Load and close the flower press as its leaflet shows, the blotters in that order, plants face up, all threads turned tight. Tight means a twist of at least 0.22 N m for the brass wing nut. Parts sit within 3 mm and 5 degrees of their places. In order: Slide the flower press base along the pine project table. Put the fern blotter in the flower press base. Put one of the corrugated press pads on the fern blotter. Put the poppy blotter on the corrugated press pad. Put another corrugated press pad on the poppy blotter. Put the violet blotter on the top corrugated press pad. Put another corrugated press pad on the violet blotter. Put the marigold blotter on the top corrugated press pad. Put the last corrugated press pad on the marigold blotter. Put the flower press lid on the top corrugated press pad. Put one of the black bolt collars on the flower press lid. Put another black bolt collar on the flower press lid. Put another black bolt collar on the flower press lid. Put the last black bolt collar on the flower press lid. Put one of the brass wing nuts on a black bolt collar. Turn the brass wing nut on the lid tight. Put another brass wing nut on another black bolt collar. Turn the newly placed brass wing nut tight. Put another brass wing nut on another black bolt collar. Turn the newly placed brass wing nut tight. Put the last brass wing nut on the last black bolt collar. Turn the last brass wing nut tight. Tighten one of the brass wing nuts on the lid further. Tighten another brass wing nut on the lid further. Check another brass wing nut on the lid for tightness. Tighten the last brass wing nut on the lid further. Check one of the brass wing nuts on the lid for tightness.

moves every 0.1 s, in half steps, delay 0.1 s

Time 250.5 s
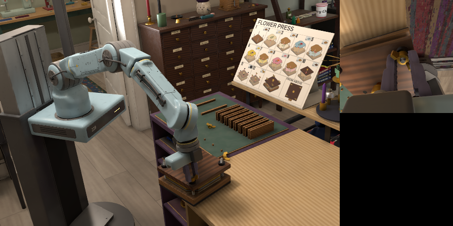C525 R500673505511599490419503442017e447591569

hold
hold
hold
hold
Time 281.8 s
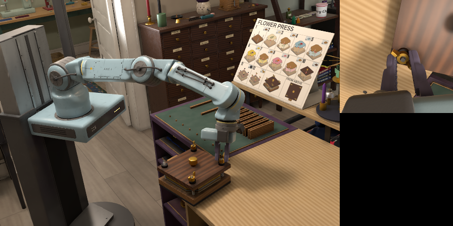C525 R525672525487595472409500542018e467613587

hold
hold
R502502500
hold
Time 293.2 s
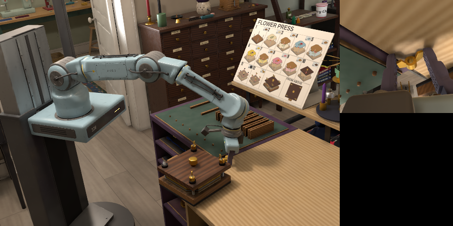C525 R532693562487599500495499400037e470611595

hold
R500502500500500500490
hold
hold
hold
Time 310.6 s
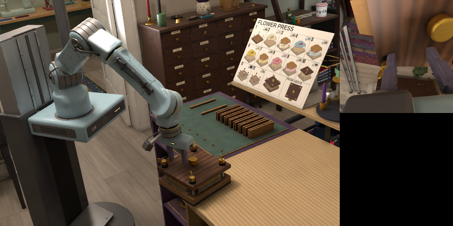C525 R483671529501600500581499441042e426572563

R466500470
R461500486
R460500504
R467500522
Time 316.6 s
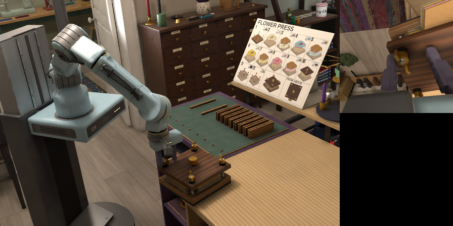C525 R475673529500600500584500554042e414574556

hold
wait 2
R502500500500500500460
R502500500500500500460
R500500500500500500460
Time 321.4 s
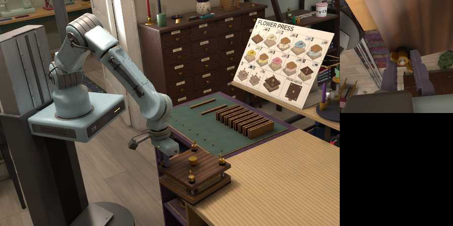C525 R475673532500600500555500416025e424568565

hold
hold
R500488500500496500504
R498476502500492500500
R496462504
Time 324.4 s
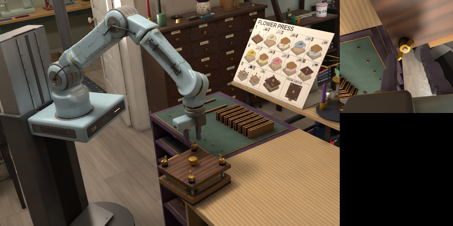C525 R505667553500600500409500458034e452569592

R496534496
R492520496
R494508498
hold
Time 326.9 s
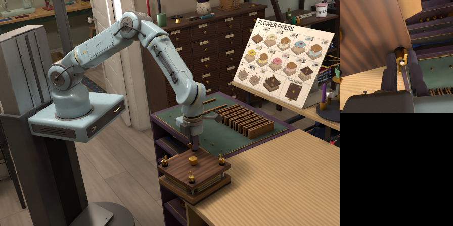C525 R503673550500600501455499589015e461575601

R496498494498582498500
R496498494498584498500
R496498496498584498500
R496498496498584500500
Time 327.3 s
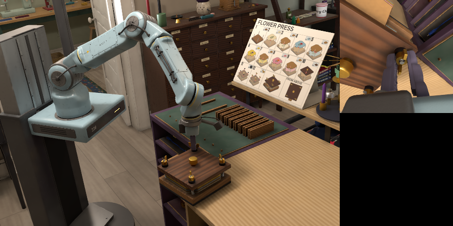C525 R502673550500600501515499599015e464578607

R496498496498582500500
R496498496498578500500
R498498496496548498500
R498498494496518500500
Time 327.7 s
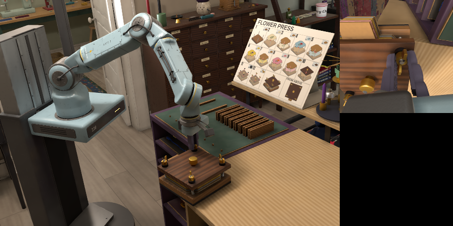C525 R501673551500600501568499573015e468582612

R500498492498504500500
hold
R500500500500500500500
hold
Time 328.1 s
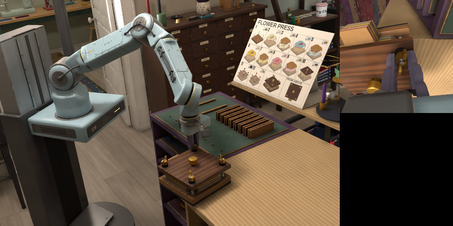C525 R501673551500600501574500568015e468582613

hold
hold
R500500498500500500515
hold
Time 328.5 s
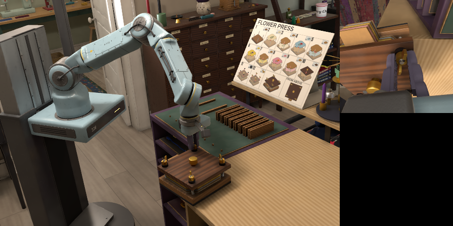C525 R501673551500600501574500568015e468582613

hold
hold
hold
hold
R498486492498492500504
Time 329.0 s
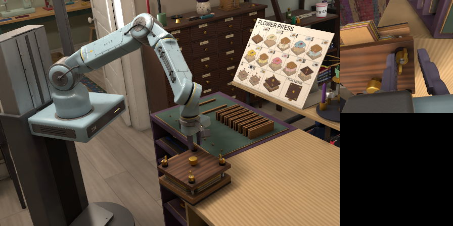C525 R501673550500600501574500568030e468582613

R495472486498486500500
R495462488498490500500
R496462494500494500500
R496476500502486502500
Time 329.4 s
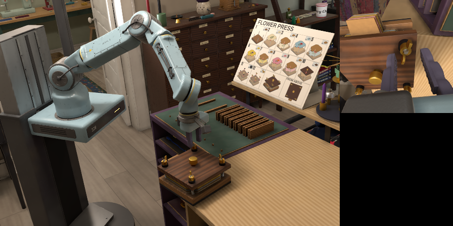C525 R500668548500600499569501572034e467579613

R492492502502470504500
R490504505504446506500
R486506509508422508500
R486502509510410505500
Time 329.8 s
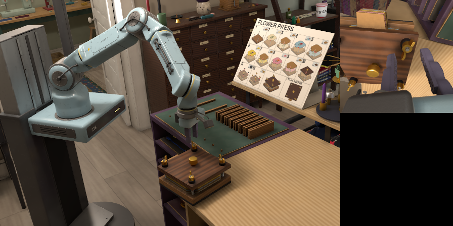C525 R498665549497600501550501587034e464576611

R490500509512404503500
R492500508512402501500
R496502508512398499500
R500502508510400497500
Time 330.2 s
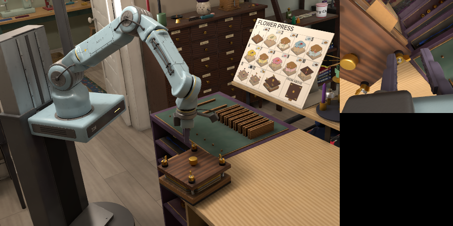C525 R496666551493600505481494598034e460572604

R504502508510400495500
R506502508510398495500
R508504506508400494500
R512504505508398492500
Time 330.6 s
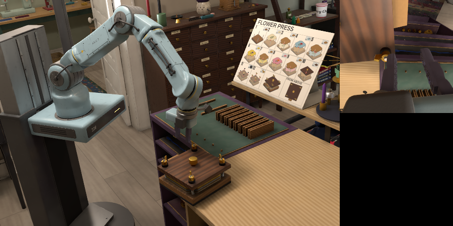C525 R496666552491599506418489557034e455569598

R516504505506396492500
R520504503503398490500
R522504503501400490500
R520502501499406490500
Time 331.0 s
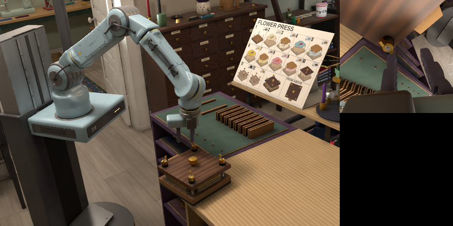C525 R500667553494600504402495483034e451568593

R518500501497422490500
R514498499498446494500
R510498499498468496500
R504500500500484498500
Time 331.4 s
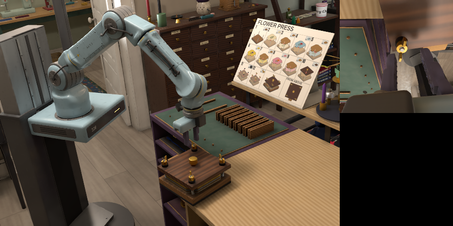C525 R504667553499600501428500431034e448568589

R500500500
hold
hold
hold
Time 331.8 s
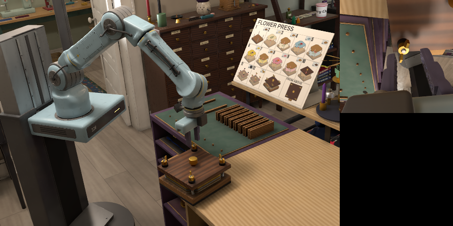C525 R504667553500600501433501426034e448568588

R500500500500510500500
R502500500500520500500
R502498498498530500500
R502498496498540500500
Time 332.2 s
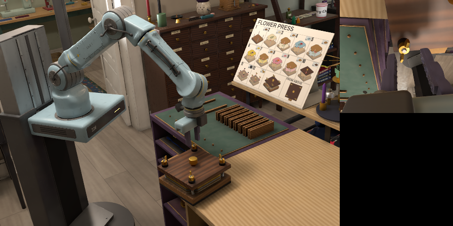C525 R505667553500600501428501431034e449568589

R504498498498544500500
R504502500500540500500
R502518498500528500500
R498534498500514500500
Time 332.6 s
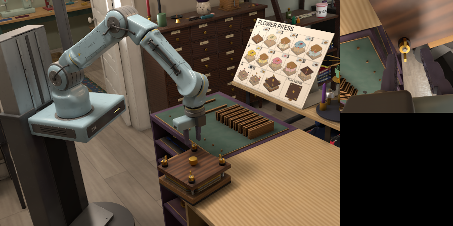C525 R505667553500600500410500456034e451568592

R496532496
R492520496
hold
hold
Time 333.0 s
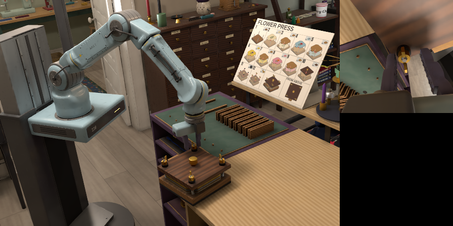C525 R504673552500600500408500461034e452571591

R500500500
hold
R500500500500502500466
hold
hold
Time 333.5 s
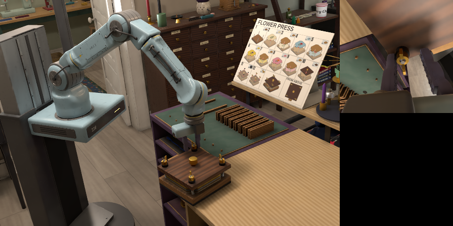C525 R504673552500600500408500462032e452571590

hold
hold
hold
hold
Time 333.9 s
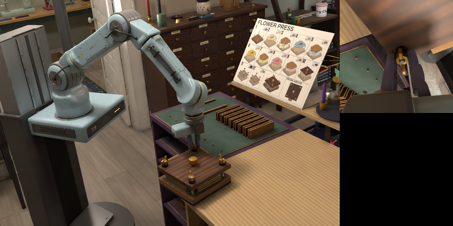C525 R504673552500600499407500462016e452571591

hold
R502500498500534500500
R504500494500568500500
R502500494500580500500
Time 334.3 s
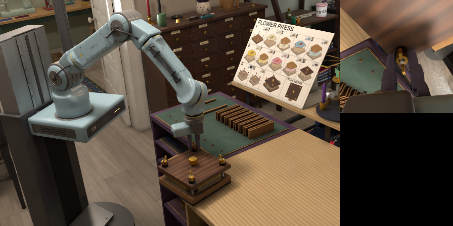C525 R504673552500600500402500479016e453572591

R502500494498582500500
R502500492498584500500
R500500492500584498500
R500500494500584498500
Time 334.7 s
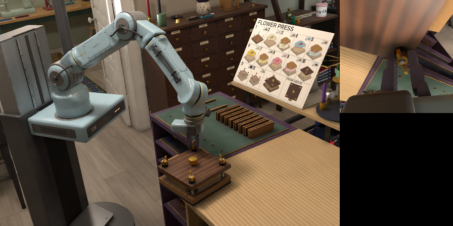C525 R504673550499600499408500539016e457573596

R500500494500584498500e513508517
R500500494498584500500
R498500494498582500500
R500500500500494500500
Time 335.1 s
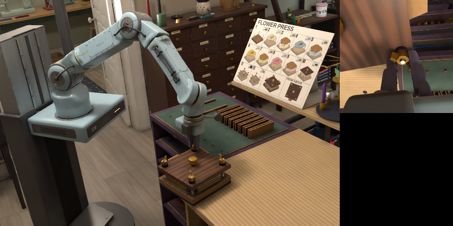C525 R503673550499600499444500583019e460575600

hold
hold
hold
R500500498
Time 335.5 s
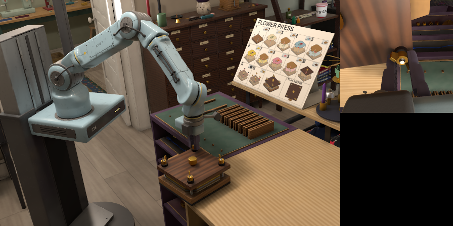C525 R503673550499600500436500576016e460575600

R500500498500504500514
hold
hold
hold
hold
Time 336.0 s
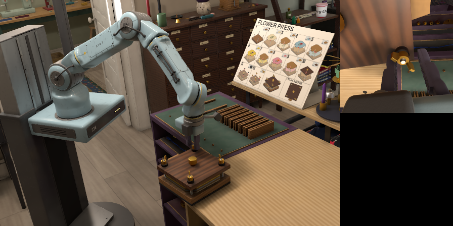C525 R504673550500600500437500577030e460575600

hold
R500488500500492500504
R502476500500484500500
R502464498500488500500
R504462496500494500500
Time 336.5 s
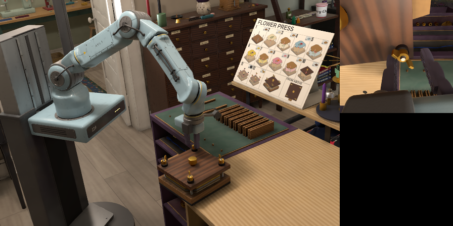C525 R504671550500600500432500574034e459573600

R503472488498486500500
R501486476498472500500
R499492452496448498500
R498490432492428498500
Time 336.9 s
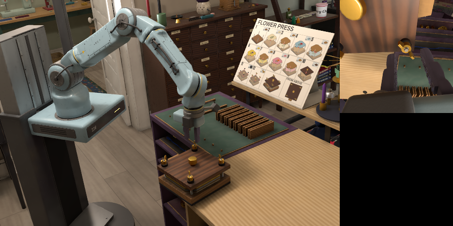C525 R504665547500600499424501565034e457571599

R498492416490414497500
R495498410488408497500
R491506404484406499500
R489510406482410499500
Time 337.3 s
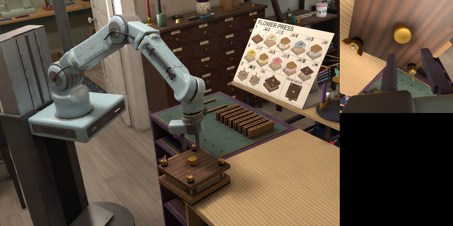C525 R503663530505600493401505509034e451574586

R488514417482424499500
R486516427484436499500
R489512449488454501500
R492506468492472500500
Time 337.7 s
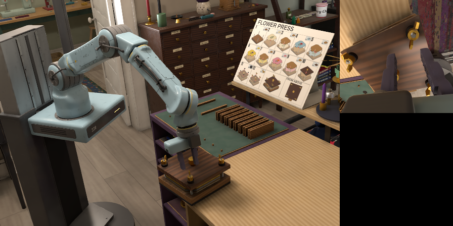C525 R501666511512598485412503452034e444580573

R497502488496488500500
hold
hold
hold
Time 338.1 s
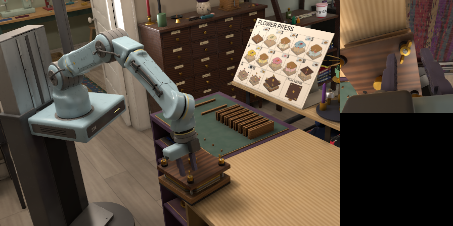C525 R500667507513598483419501441034e443582570

R500500500
hold
R500500500500502500500
R500500498500510500500
R502498498500518500500
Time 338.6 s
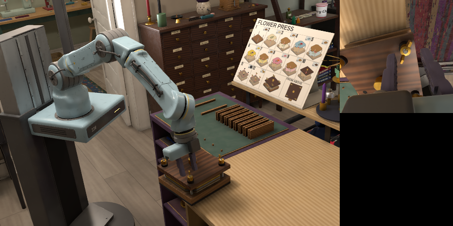C525 R500667507513598482418501442034e443582570

R502498496500530500500
R502496496500538500500
R504496496500542500500
R502500494500540500500
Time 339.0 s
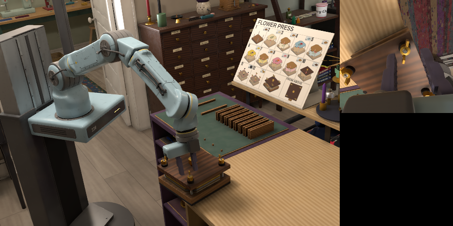C525 R500666506509598480407501463034e446583572

R500518496500528500500
R496534496500514500500
R494534498
R492520498
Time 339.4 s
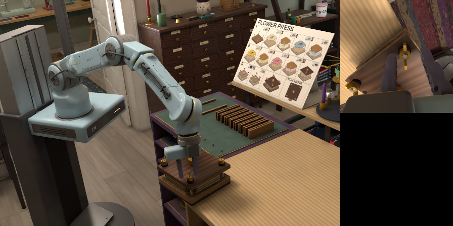C525 R500671505505598479402501480034e449588573

R494508498
R498502500
hold
R500500500
R500500500500500500466
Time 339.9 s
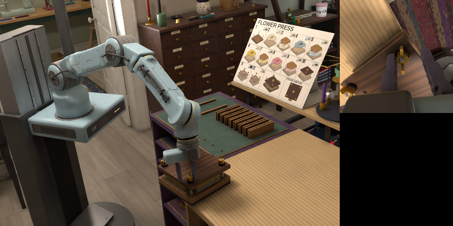C525 R499672505505598479402501480034e449588573

hold
hold
hold
hold
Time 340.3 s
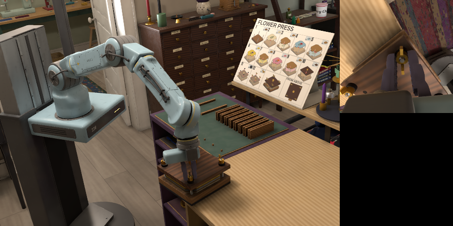C525 R499672505505598479402501480016e449588573

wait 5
R502500500
hold
hold
R502500500500506500500
R502500500500512500500
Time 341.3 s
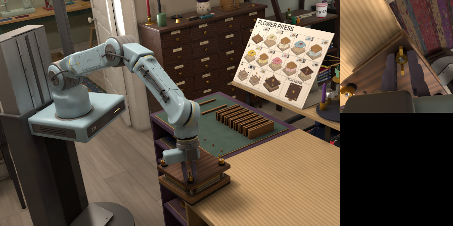C525 R499672505505598479402501481015e449588573

R502500500500514500500
R502500500500514500500
hold
R502500500
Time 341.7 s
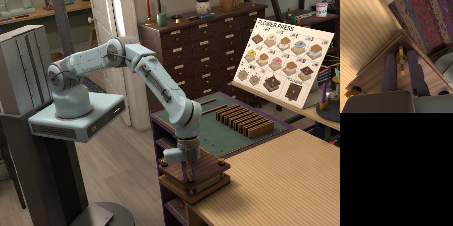C525 R499673505503598478400501490015e450589574

hold
hold
R502500500500512500500
R502500498500522500500
R502500498500524500500
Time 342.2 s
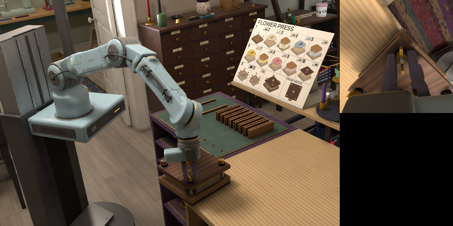C525 R499673505501598478400501496015e451590574

R502500498500522500500
R502500498500514500500
R502500500500506500500
hold
